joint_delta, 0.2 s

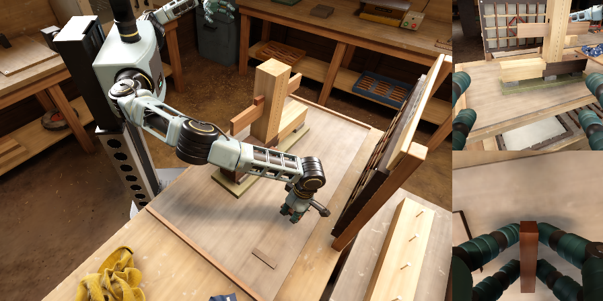R joints 96 49 -124 48 -67 72 -46, 554 -488 56, 0 1 -100, -77 -64 0, 7, tips 19 -11 130, 19 12 131, -19 12 131, -19 -12 130. L joints 136 115 -115 101 -26 82 -156, 375 380 353, 40 -90 -14, -91 -41 2, 95, tips 19 56 131, 19 -55 131, -19 -55 131, -19 55 131. Torso joints 667. Base. Camera 307 -865 807, 5 66 -75, 100 -7 0

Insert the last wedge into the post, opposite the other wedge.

R499499500498501500499493t500524486i500464474m500464475r500535476 L500499499499500500500501t500500500i500500500m500499500r500500500 B516531449
